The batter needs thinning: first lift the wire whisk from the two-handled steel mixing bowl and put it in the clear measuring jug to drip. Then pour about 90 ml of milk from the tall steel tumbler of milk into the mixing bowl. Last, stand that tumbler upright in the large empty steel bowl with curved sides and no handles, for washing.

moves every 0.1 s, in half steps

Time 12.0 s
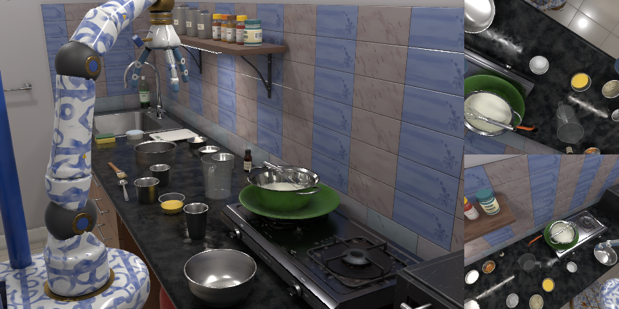C518 R454552571500600500457500590142t500418647i571541647m429541647e417531513

hold
R506504503502504500500t500506500i495497500m505497500
R515514509504510498500t500512500i490494500m510494500
R527526516506518498500t500511500i490494500m510494500
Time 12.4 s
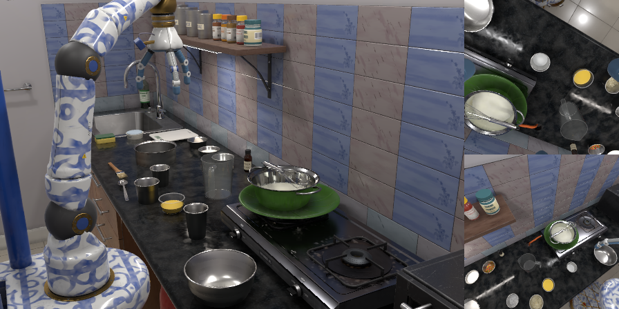C518 R457554572501600502462499592130t500427647i563536647m437536647e417531512

R538534521508526495500t500509499i491495499m509495499
R544540526512530495500t500506500i491495500m509495500
R547544530514532495500t500505500i490495500m510495500
R549544530513534493500t500506500i490494500m510494500
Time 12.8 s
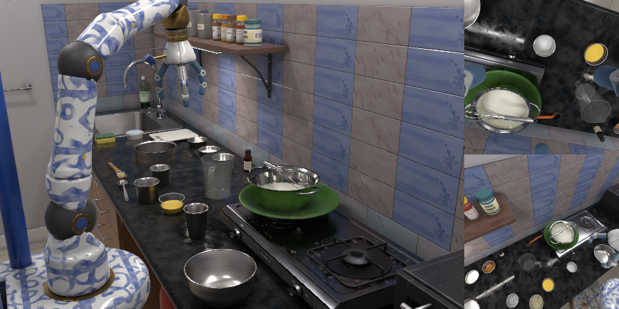C518 R467563578505599509484492598107t500435647i552530647m448530647e418532513

R551546530513534493500t500507500i490494500m510494500
R551546530513534493500t500508500i490494500m510494500
R551546530513536493500t500508500i490494500m510494500
R551546530511534493500t500508500i490494500m510494500
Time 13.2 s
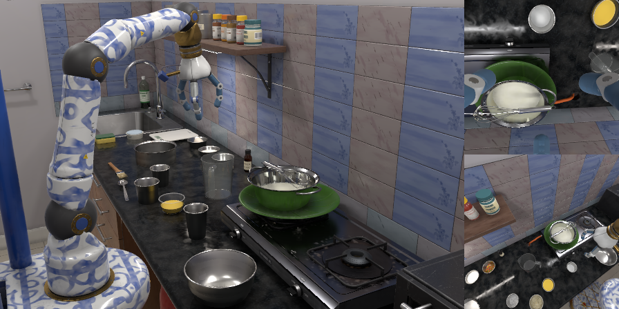C518 R478573585513598515509484598082t500445647i540523647m460523647e420532514

R551548532513534493500t500508500i490494500m510494500
R549548532513534493500t500508500i489494500m511494500
R549546530513534493500t500511500i491495500m509495500
R549546530513534493500t500512500i495497500m505497500
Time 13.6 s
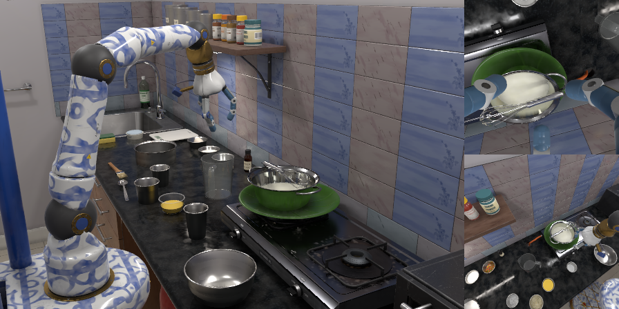C518 R489584592522596519533474591057t500457647i529516647m471517647e424533517

R549546532513534493500t500512500i497498500m503498500
R549546532513536493500t500502499i498499499m502499499
R549546532513534493500t500507498i489494496m511494496
R551548532513534493500t500503500i499500500m501500500
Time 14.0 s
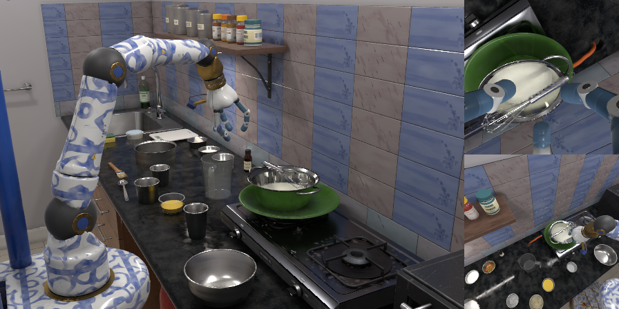C518 R501594599531593521553465577041t500466646i522513645m478513645e428536522

R549548532513534493500
R549546532513534493500t500503501
R549546532513534493500t500506498i493495497m507495497
R547546532511534493500t500502500i501500500m499500500
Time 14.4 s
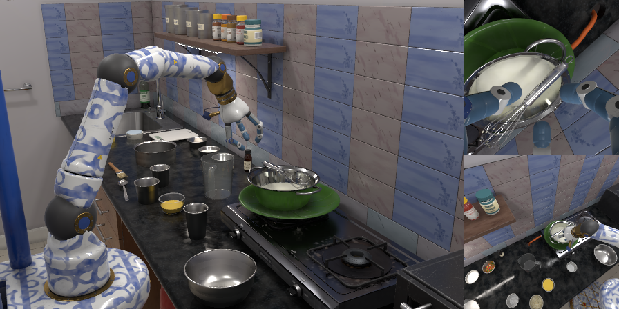C518 R512604606541589520569456557037t500471646i522513645m478513645e434540530

R545542530511532493500
R536534525510526495500
R528524518508518495500
R515516511506510496500
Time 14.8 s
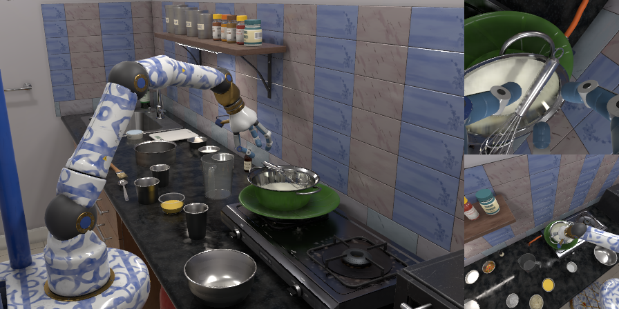C518 R519611610547587517576451542044t500470646i526515646m474515646e437545538

hold
R500500500
R500498500500500500500
hold
R500500500
R508506497
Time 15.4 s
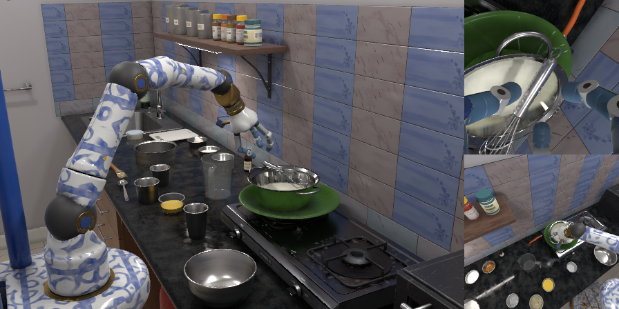C518 R519611611547586518576450541044t500470646i526515646m474515646e437546539

R520514494
R528522494500498500500
R534530493
R532534495
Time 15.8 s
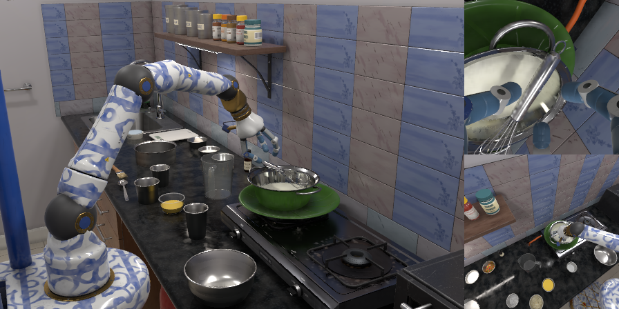C518 R525616609547586518576450541044t500470646i526515646m474515646e441548540

R524534500
R516530503
R514524505
R510518503
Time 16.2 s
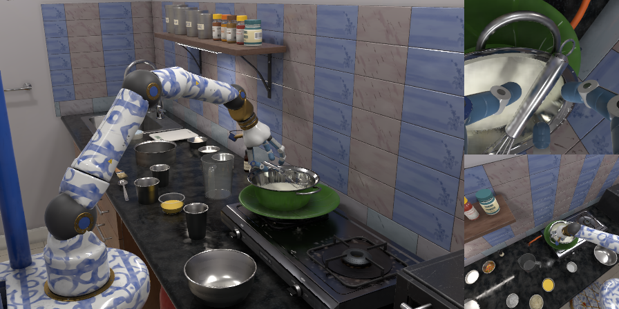C518 R529623610547586518576450541044t500470646i526515646m474515646e445551542

hold
hold
hold
Rt500502500i499499500m501499500
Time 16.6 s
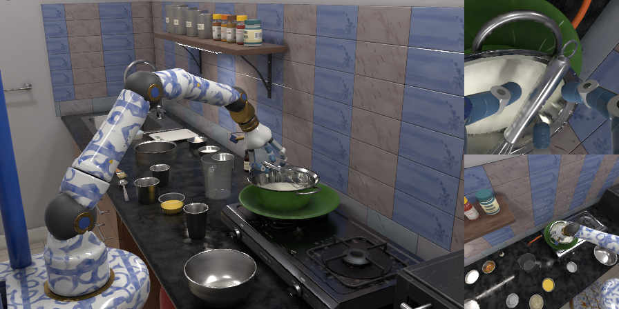C518 R530624610547586518576450541044t500470646i526515646m474515646e445552542

Rt500507503i494497501m506496501
Rt500508502
Rt500508501i493496500m507496500
Rt500512498i494497499m506497499
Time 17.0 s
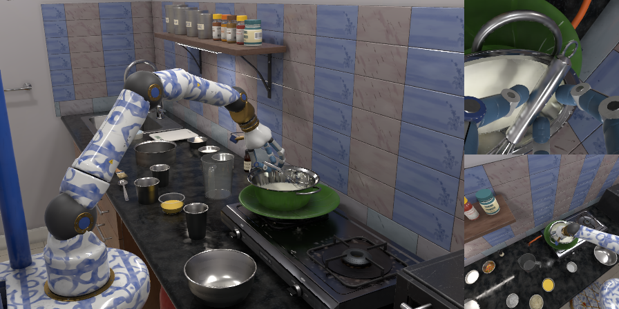C518 R530624610547586518576450541028t500478649i519511647m480511647e445552542

Rt500513498
Rt500512498m504498500
Rt500513497i497496500m504495499
Rt500515495i496493499m505492498
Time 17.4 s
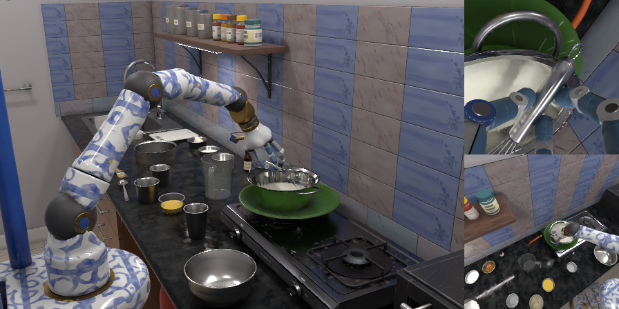C518 R530624610547586518576450541023t500485649i517513648m483513648e445552542

Rt500518493i496490498m506489496
Rt500521489i495487496m506486494
Rt500523487i495485495m506485495
hold
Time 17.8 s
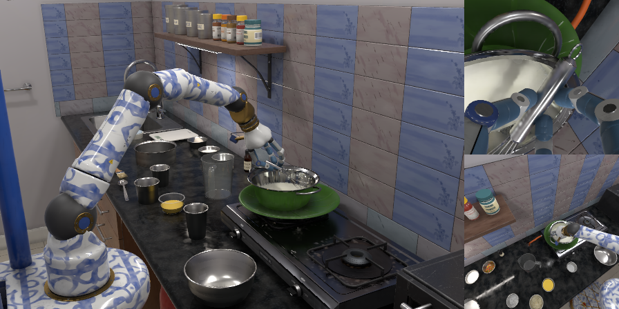C518 R530624610547586518576450541021t500486649i517513648m483512647e445552542

R500496498
R496482494
R489462491
R481440488
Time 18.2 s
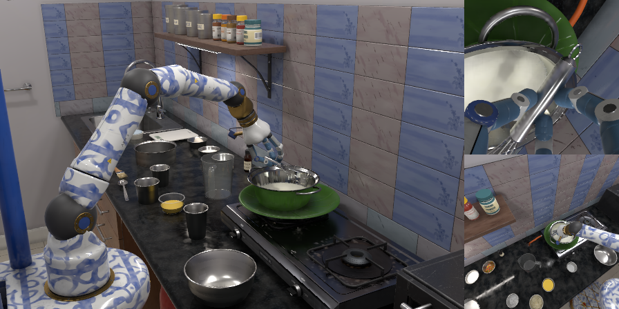C518 R528618609547586518576450541021t500486649i517513648m483512648e444550541

R477424490502500502500
R471420508510502503500
R466424531519504506500
R462438553525506510500
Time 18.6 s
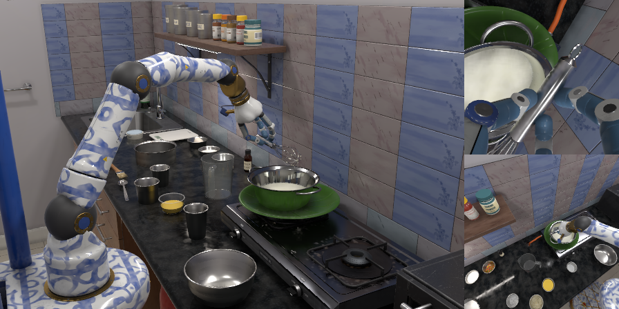C518 R521601613545586526579449534021t500486649i517513648m483512648e439545536

R464452569529508512500
R466462575531510511500
R468466575533510511500
R468468571535508511500
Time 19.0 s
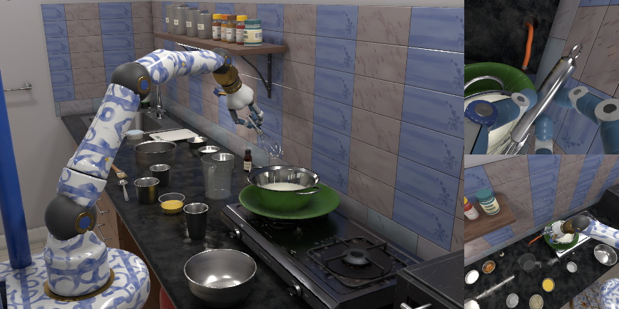C518 R514593629540581542585450516021t500486649i517513648m483512648e439546539

R469468565535508511500
R469470563533508511500
R469472561533508509500
R471474557535508509500
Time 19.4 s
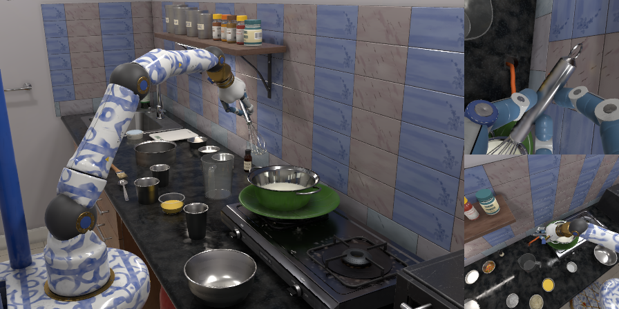C518 R507587644537572559589455499021t500486649i517513648m483512648e438547540

R470476553535508511500
R470480551533508511500
R470484551533508511500
R472488547533508509500
